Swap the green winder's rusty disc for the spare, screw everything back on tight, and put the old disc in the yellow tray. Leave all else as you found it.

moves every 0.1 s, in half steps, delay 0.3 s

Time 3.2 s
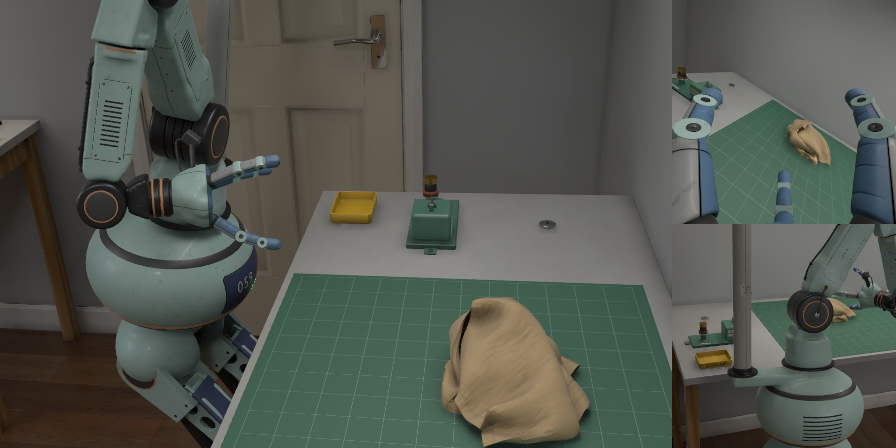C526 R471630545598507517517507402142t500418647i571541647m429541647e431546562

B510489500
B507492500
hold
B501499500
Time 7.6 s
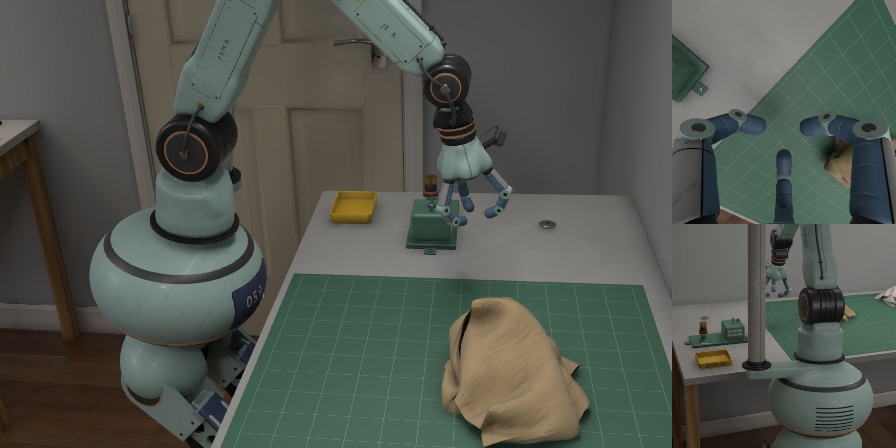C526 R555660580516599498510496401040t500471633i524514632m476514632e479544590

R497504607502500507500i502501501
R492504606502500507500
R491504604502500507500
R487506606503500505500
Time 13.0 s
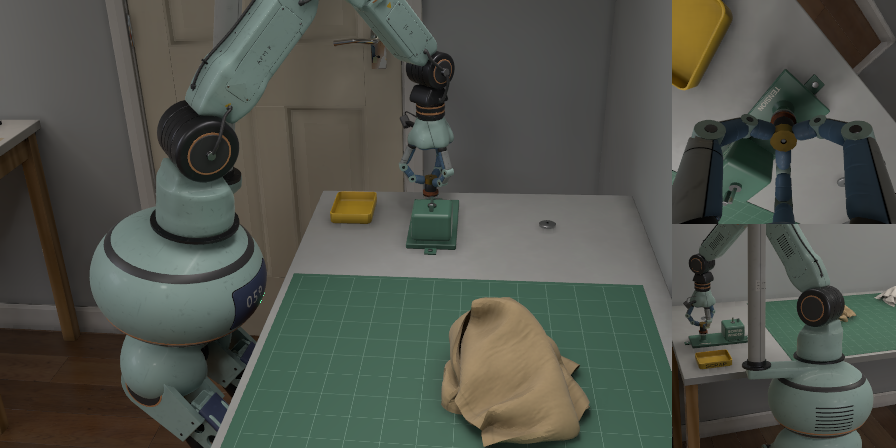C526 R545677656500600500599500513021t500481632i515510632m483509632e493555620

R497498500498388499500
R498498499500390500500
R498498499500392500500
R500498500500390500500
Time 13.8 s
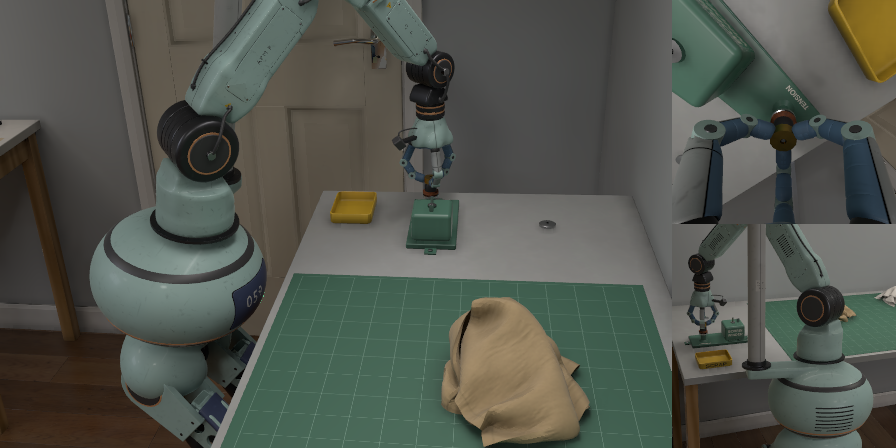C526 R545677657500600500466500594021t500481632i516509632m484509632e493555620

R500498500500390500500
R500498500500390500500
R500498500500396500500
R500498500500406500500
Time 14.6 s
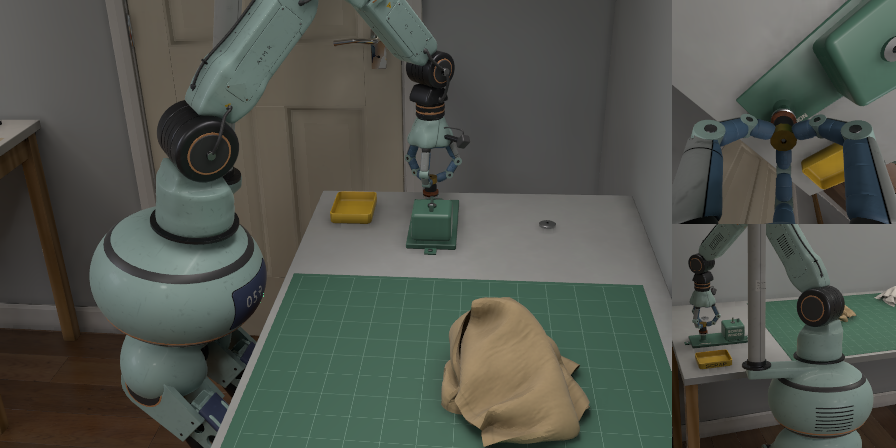C526 R544677656499600500404499471021t500481632i516509632m484509632e493555620

Ri492493494m510496494
R500500500500502500500t500503498i495497497m505498497
R500500500500504500500t500501500i499500500m500499500
R502498501500510500500t500498500i501501500m498501500
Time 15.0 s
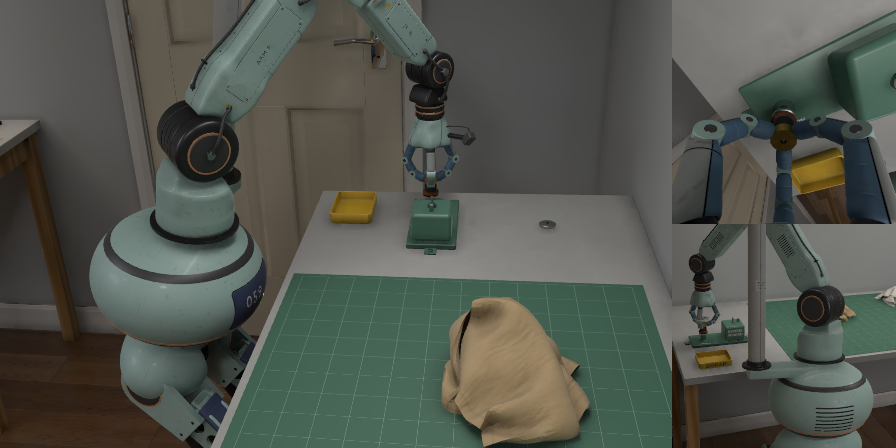C526 R544677656500600501410500457022t500481632i516509632m484510632e493555620

R500500500500520500500t500496500i503502500m496502500
R500500500500544500500t500496500
R500500500499578502500t500497500i502502500
R500500500499600502500t500499500i502502500m498501500
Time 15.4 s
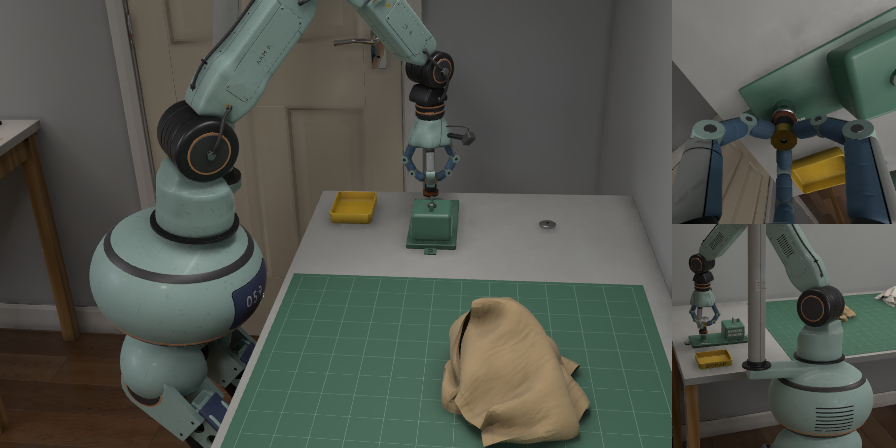C526 R544677656500600501408500461024t500480632i517510633m483510633e493555620

R500500500500606500500
R500500500500612500500
R500500500502608501500
R500500500502608501500
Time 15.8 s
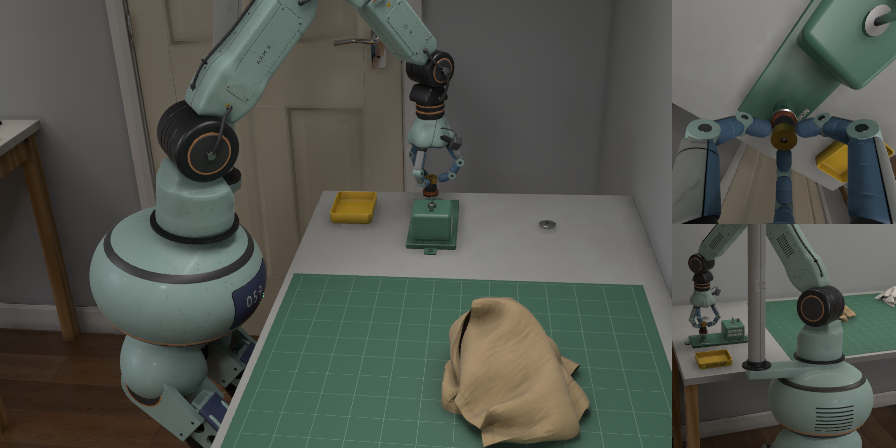C526 R545677656500600500401500512031t500476632i520512633m480512633e493555620

R500500500500608500500
R500500500500608500500
R500500500502610501500
R500500500502608501500
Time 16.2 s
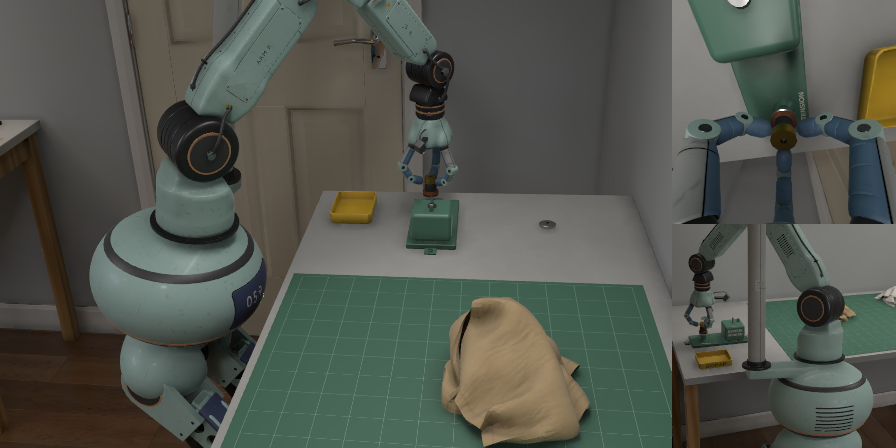C526 R545677656500600500451500587032t500476632i521512633m479512633e493555620

R500500500499608502500
R500500500499608502500
R500502500502610501500
R498502499502610501500
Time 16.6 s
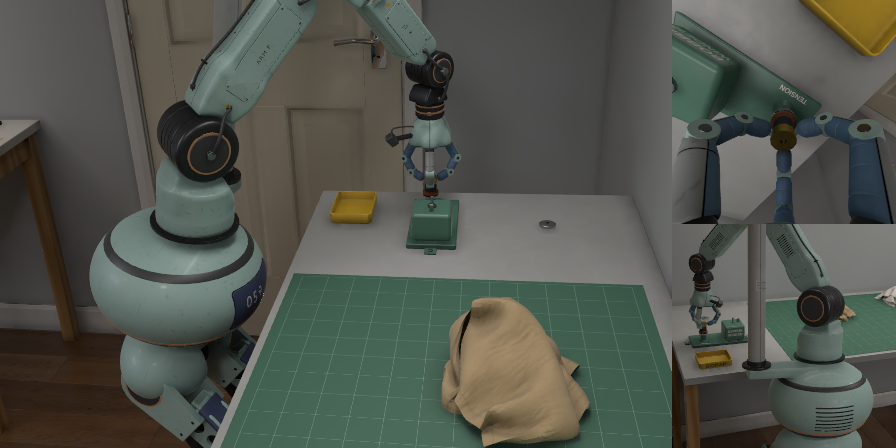C526 R545677656500600500523499597032t500476632i521512633m479512633e493555620

R500500500500608500500
R500500500500610500500
R500500500500610500500
R500500500502610501500
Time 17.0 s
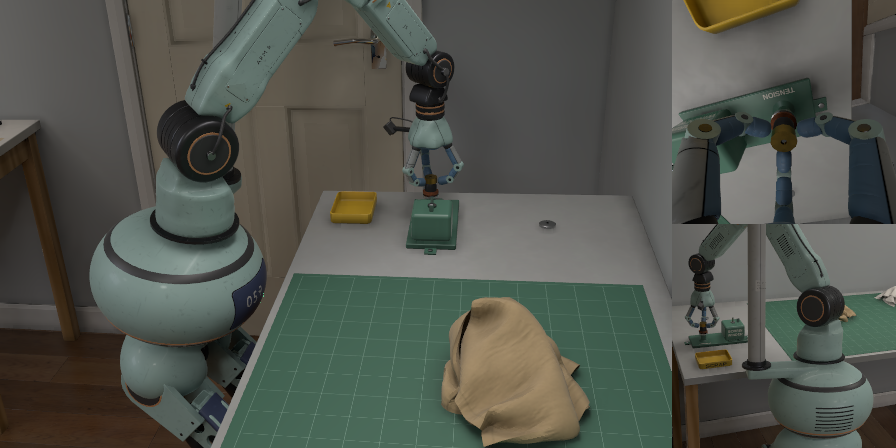C526 R544677656500600500592500539032t500476632i521512633m479512633e493555620

R500500500502608501500
R500500500500610500500
R500500500500610500500
R500500500500610500500
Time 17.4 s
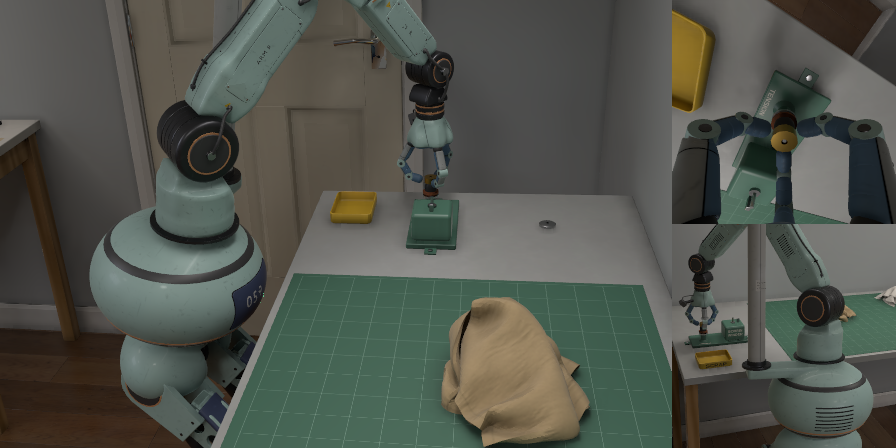C526 R544677656500600500595500469032t500476632i521512633m479512633e493555620

R500500500500608500500
R500500500502610501500
R500500500502610501500
R500500500500604500500
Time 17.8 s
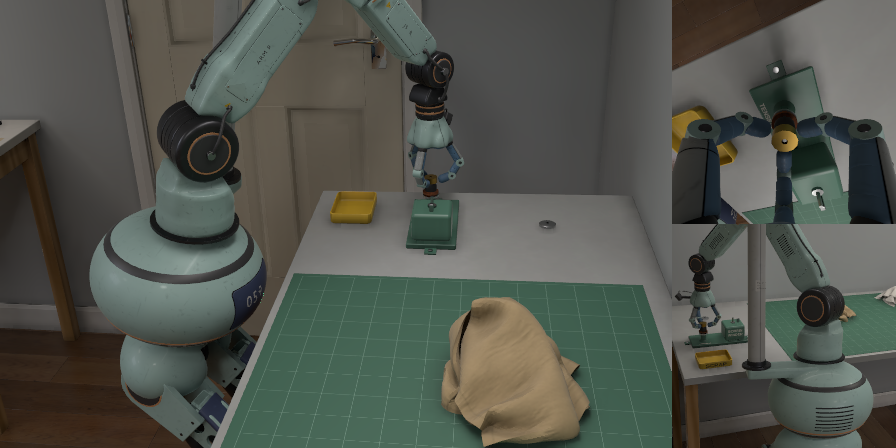C526 R544677656500600500541500409032t500476632i521512633m479512633e493555620

R500500500500594500500
R500500500500568500500
R500500500500532500500
hold
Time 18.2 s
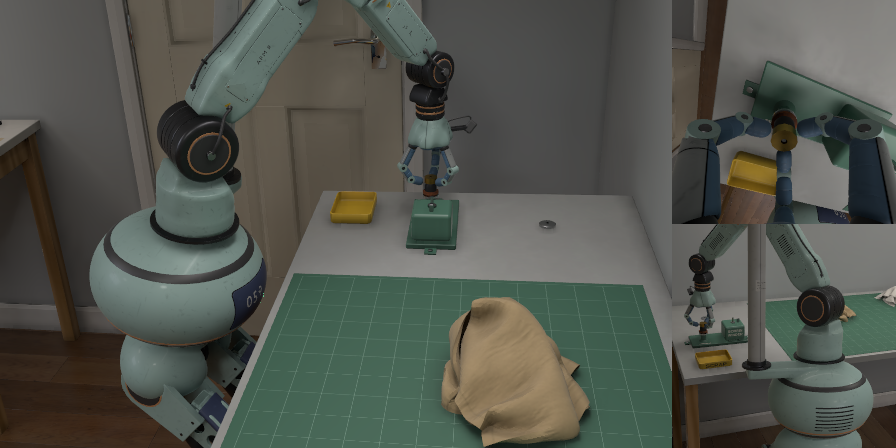C526 R544677656500600500460500408032t500476632i521512633m479512633e493555620

hold
R500500500500498500500t500506500i496497500m504497500
R500500500500494500500
R500500500500486500500i496497500m505497500
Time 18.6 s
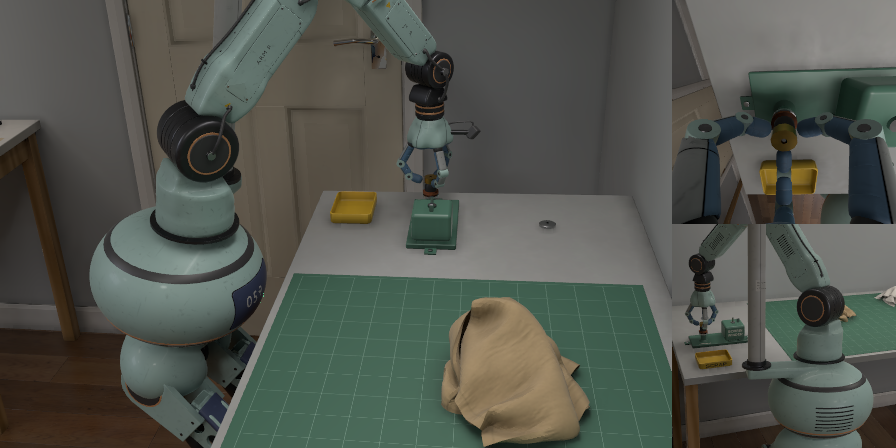C526 R544677656500600500434500425032t500476632i521512633m479512633e493555620

R500500500500472500500t500498500i495497500m505498500
R498500499500438500500t500500499i498499498m502499498
R500500500500408500500t500503497i495497496m504498496
R500500500498392499500t500505497i495496495m505498496
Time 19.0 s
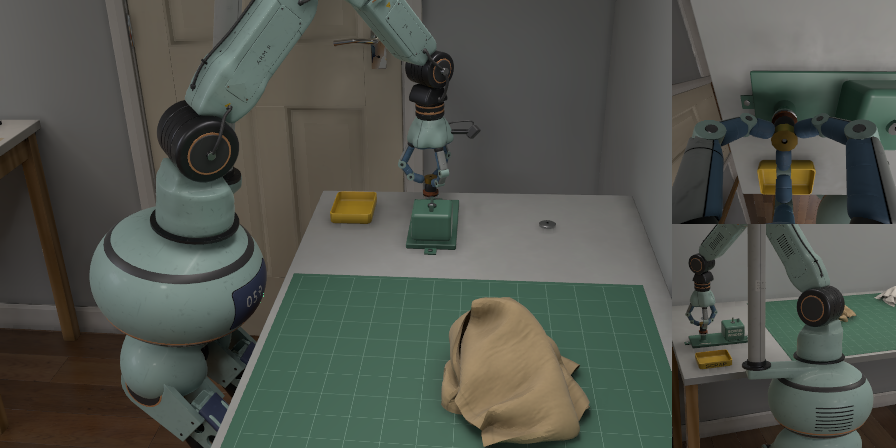C526 R545677656500600500438500422025t500480633i518510633m482510633e493555620

R502498501498390499500t500505498i494495496m506498497
R502498501500392500500i494495496m506497497
R500498500500390500500t500504498i494494495m507497496
R500498500500388500500
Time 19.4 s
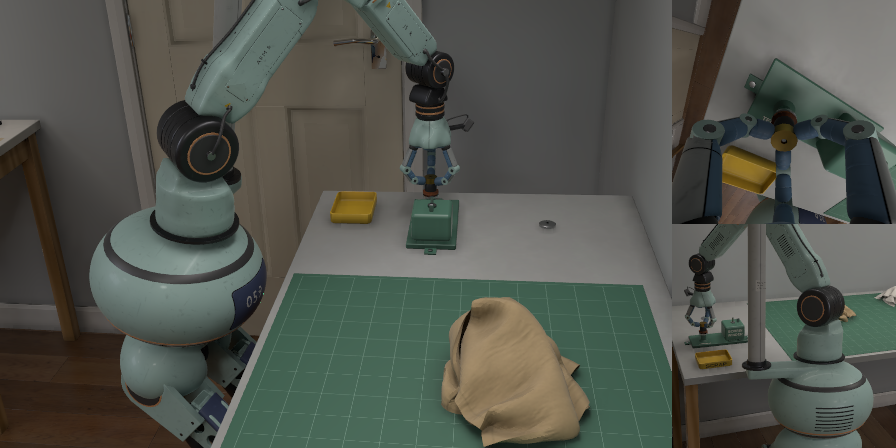C526 R544677656500600500505500400022t500480631i516510632m483509632e493555620

R500498500500390500500
R500498500501392498500
R499498502501390498500
R499498502498390499500
